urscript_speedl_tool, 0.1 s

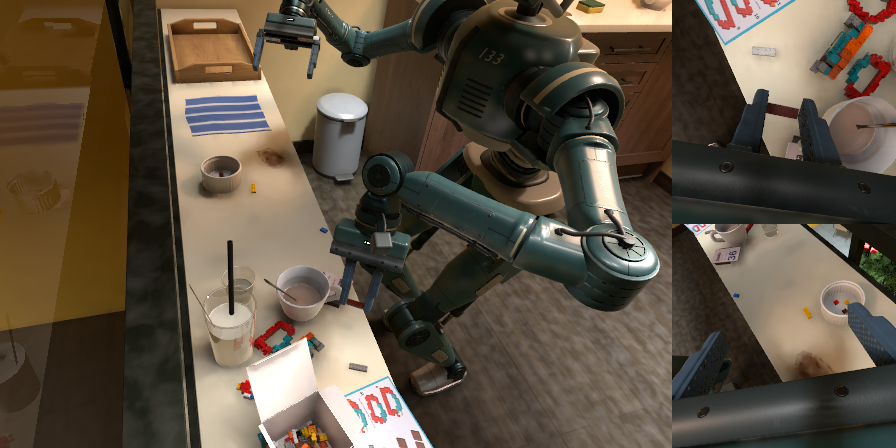R -72 435 980, -10 56 -82, -99 1 12, 110. L 92 570 458, -11 92 -37, -96 0 29, 29. Camera 666, 7 67 74, 99 -10 0

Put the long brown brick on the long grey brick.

speedl(in_tool([0.000, 0.000, 0.000, 0.00, 0.00, 0.00]), a=5) # right
rq_move(0) # right
speedl(in_tool([0.060, -0.065, 0.139, 0.12, 0.02, -0.39]), a=5) # left
rq_move(194) # left
